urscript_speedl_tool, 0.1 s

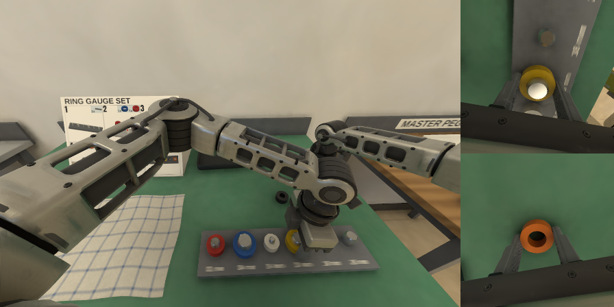R 276 411 371, 0 100 0, 46 0 -89, 47. L 164 393 177, 0 100 0, -5 0 -100, 50. Base. Camera 428, 0 59 81, 100 0 0

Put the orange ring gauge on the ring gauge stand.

speedl(in_tool([0.000, 0.000, 0.000, 0.00, 0.00, 0.00]), a=5) # right
rq_move(170) # right
speedl(in_tool([-0.001, 0.001, 0.004, 0.00, 0.00, 0.00]), a=5) # left
rq_move(104) # left
set_base([0.000, 0.000, 0.00])
